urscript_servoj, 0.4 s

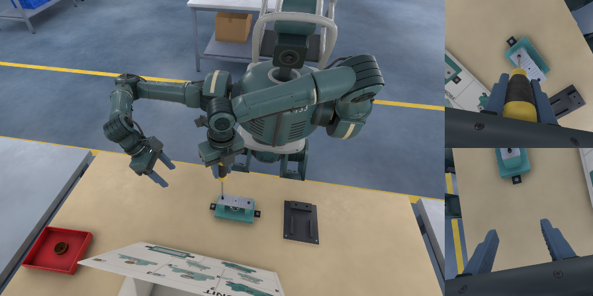R joints 98 94 -85 120 -57 87 119, 322 -320 144, 0 50 -86, 100 0 1, 60. L joints 142 -14 -112 80 -31 75 112, 328 -144 213, 0 0 -100, -61 79 0, 29. Torso joints 332. Base. Camera 758 -59 790, -66 -13 -74, -18 98 -1
servoj([1.7163, 1.6326, -1.4788, 2.0899, -0.9949, 1.5246, 2.0732]) # right
rq_move(117) # right
servoj([2.4775, -0.2481, -1.9592, 1.3914, -0.5438, 1.3008, 1.9547]) # left
rq_move(188) # left
set_torso([0.332])
set_base([0.000, 0.000, 0.0000])

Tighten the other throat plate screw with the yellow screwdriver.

servoj([2.5438, -0.2788, -2.0347, 1.3905, -0.4342, 1.2637, 2.4939]) # left
rq_move(255) # left
